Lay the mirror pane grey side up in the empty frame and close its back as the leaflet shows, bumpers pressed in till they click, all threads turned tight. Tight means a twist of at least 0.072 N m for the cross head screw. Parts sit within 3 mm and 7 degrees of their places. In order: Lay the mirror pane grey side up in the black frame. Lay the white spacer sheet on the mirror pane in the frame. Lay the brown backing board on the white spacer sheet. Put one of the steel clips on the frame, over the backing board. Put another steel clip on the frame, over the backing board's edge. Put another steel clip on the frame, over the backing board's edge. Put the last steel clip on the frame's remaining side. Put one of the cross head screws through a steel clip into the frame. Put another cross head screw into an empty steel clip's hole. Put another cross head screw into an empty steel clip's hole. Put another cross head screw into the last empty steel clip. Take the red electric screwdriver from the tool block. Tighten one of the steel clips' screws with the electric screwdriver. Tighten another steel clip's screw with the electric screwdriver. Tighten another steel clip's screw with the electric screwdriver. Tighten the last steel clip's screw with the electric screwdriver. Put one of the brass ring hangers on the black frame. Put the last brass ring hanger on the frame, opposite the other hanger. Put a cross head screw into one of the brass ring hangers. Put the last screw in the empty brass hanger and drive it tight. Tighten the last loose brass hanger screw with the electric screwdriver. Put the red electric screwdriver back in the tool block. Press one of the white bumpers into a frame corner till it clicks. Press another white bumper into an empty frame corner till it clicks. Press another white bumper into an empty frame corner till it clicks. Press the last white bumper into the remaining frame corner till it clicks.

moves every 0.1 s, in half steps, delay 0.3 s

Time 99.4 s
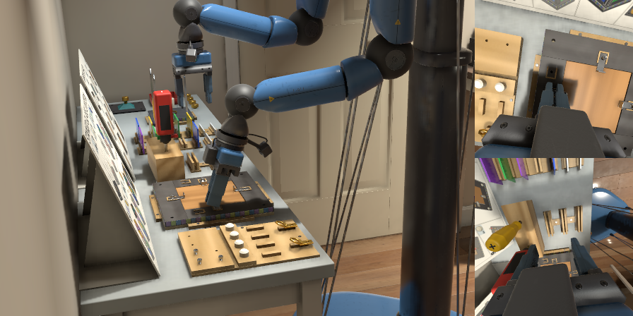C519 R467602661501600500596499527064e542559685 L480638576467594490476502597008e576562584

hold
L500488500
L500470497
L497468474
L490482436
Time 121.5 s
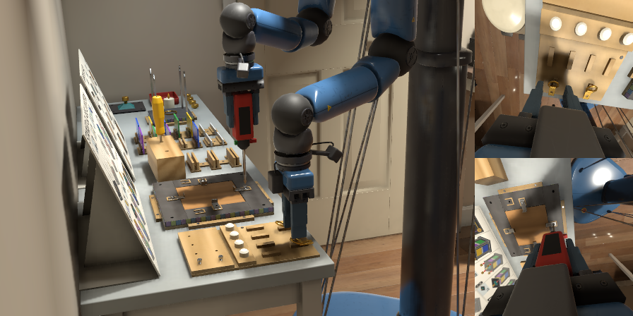C519 R498601603500600500596500527046e545557667 L521635533500600500477500597040e578562587

R500512500
R500514500
R498516501
R498518504
R501520504
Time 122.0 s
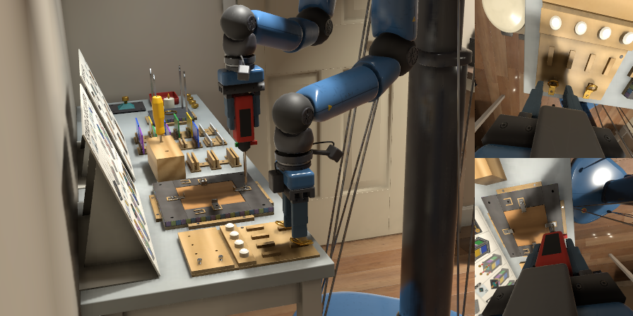C519 R499603603500600500596500527046e545557667 L522635533500600500477500597040e578562587

R504522505
R504524502
R501524502
hold
hold
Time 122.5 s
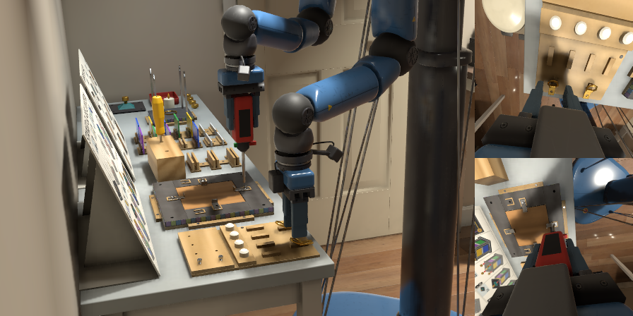C519 R498603603499600501596501526046e545557666 L522635533500600500477500597040e578562587

hold
hold
hold
hold
hold
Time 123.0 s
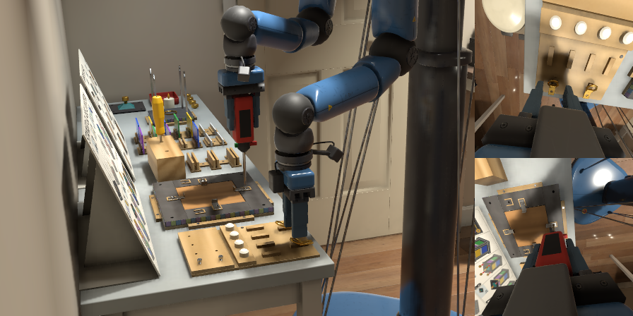C519 R498603603500600501596500527046e545556666 L522635533500600500477500597040e578562587

hold
hold
hold
hold
hold
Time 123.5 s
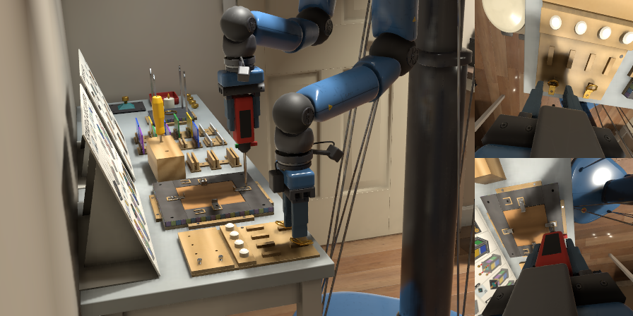C519 R498603603500600499596500527046e545557667 L522635533500600500477500597040e578562587

hold
hold
hold
hold
hold
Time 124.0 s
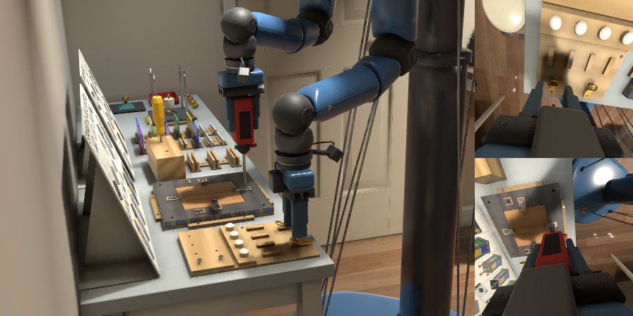C519 R498604603500600500596501527046e545557667 L522635533500600500477500597040e578562587

hold
hold
hold
hold
hold
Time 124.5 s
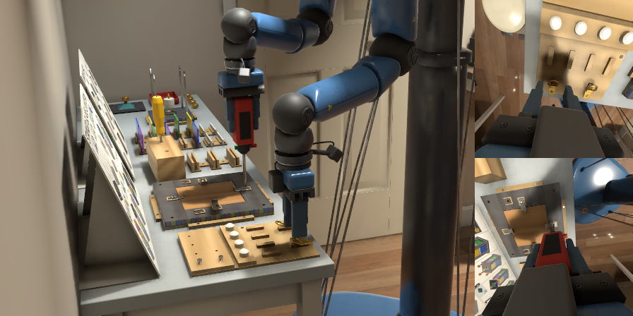C519 R498604603499600500596501527046e545557667 L522635533500600500477500597040e578562587

hold
hold
R503514503500498497500
R501510504502492499500
R501490504
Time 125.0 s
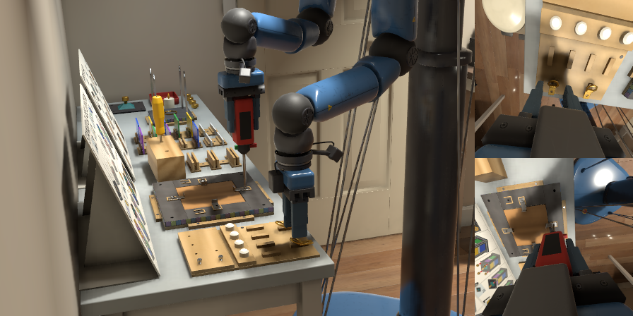C519 R498604603499600500596501529046e545557667 L522635533500600500477500597040e578562587

R492468509
R454466529502502499500
R418482548500504500500
R403494561500506500500
R404500560500508500500
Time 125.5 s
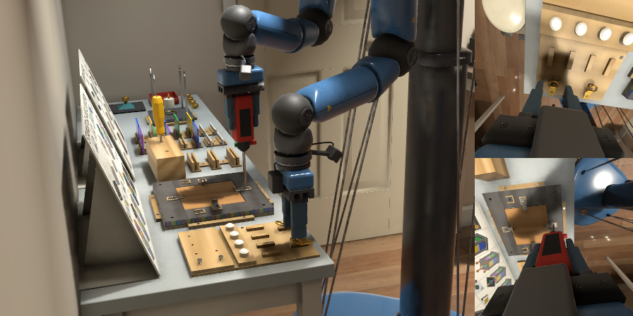C519 R497601604500600500595500532046e545557667 L521635533500600500477500597040e578562587

R430506544
R460510524
R485506510
R498500501
hold
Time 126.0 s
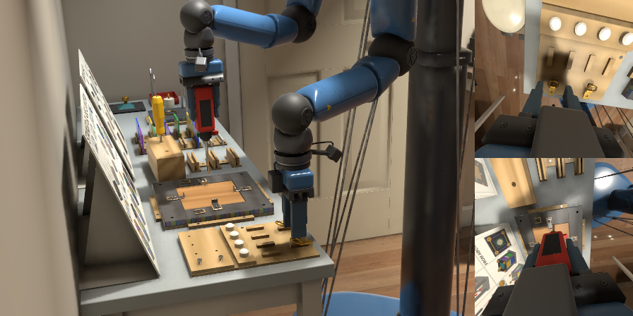C519 R474600618501600500596499527046e535554668 L521635533500600500477500597040e578562587

hold
hold
hold
R500498500500502500500
R500498500
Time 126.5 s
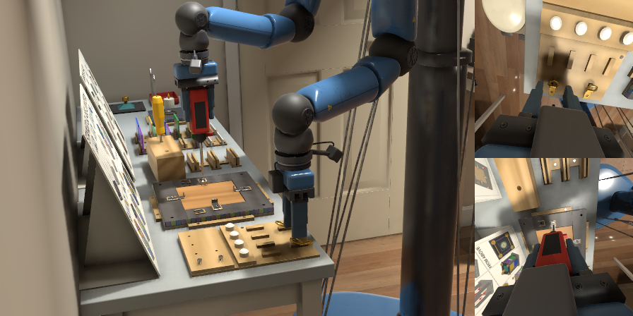C519 R472601619500600500596500527046e534554668 L522635533500600500477500597040e578562587

hold
hold
R499504498 L500514500
R499510498 L500528500500498500500
R500510500 L500530500
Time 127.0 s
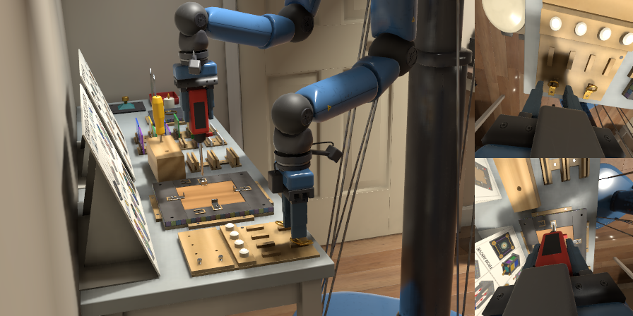C519 R472601619500600500596500526046e534554668 L521635533500600500477500597040e578562587

R502508499 L499524498500498500500
R501508502 L499514498
R501512502
R501514502 L500500500
R501516502
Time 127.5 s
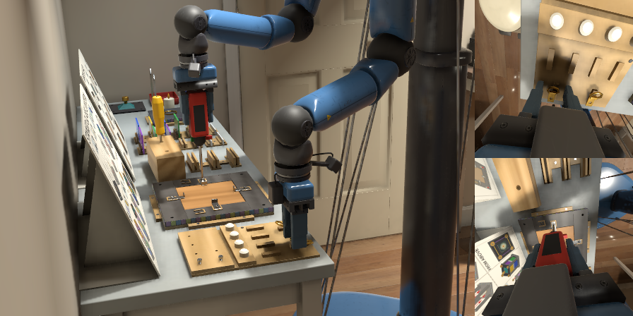C519 R472603619500600500596500526046e534554668 L521641533500600500476500597040e577562586

R501518502
hold
R501520502
R501522502
hold
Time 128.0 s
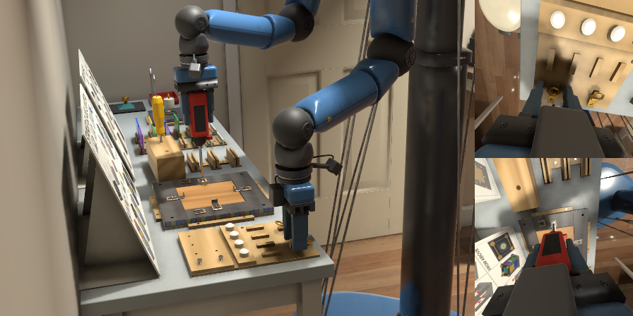C519 R472603619500600500596500526046e534554668 L522642533500600500476500597040e577562586

hold
hold
hold
hold
hold
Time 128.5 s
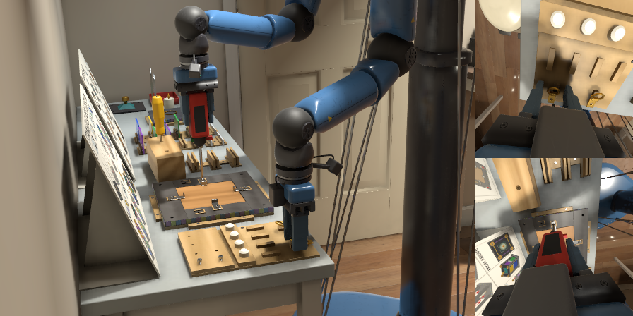C519 R472603618500600500596500526046e533554668 L522642533500600500476500597040e577562586

hold
hold
hold
hold
hold
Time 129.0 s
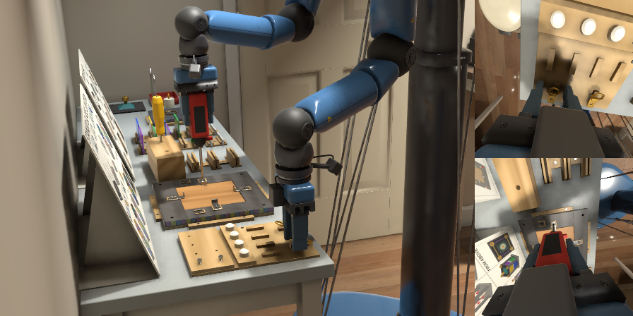C519 R472604618500600500596500526046e533554668 L522642533500600500476500597040e577562586

hold
hold
hold
hold
hold
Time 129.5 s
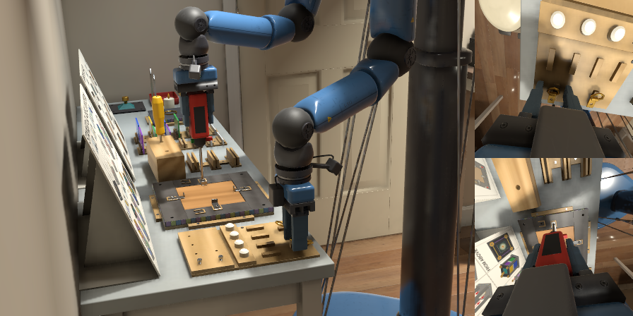C519 R472604618500600500596500526046e534554668 L522642533500600500476500597040e577562586

hold
hold
hold
hold
hold
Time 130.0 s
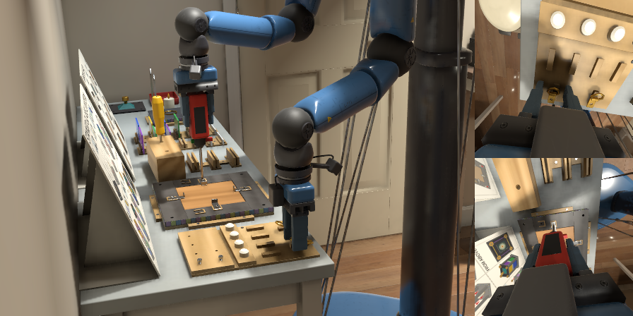C519 R472604618500600500596500527046e534554668 L522642533500600500476500597040e577562586

hold
hold
hold
hold
L497502500
hold
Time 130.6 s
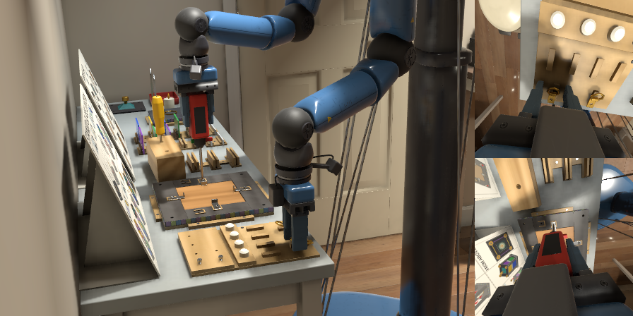C519 R472604618500600500596500528046e534554668 L522642533500600500476500597040e577562586

hold
hold
L497500500500500500460
hold
hold
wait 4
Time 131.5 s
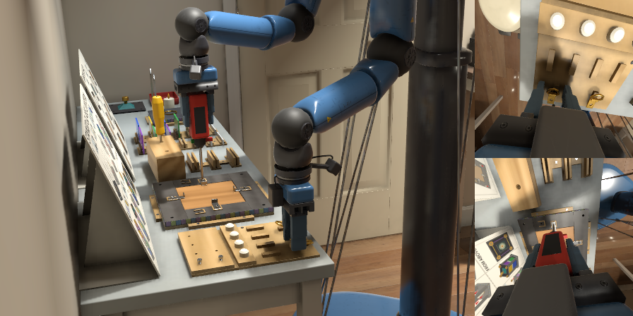C519 R472604618500600500596500528046e534554668 L521642533500600500476500597029e577562586

hold
R500514503500498500500 L498488501
R500514503500492500500 L498464501
R500500503500490500500 L477458513
R499476506 L442470537
R495464532500500500500 L416484555
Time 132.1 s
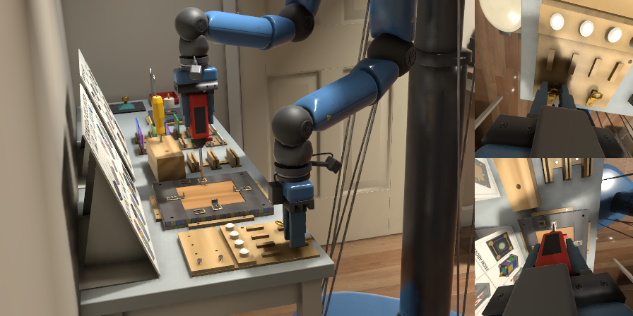C519 R472604618500600500596500529046e534554668 L521640533500600500476500597024e577562586

R489474578500502500500 L405494567
R487490614500504500500 L401498572
R485494625500506500500 L401498572
R485496625 L400498570
R484496621502504499500 L399500569
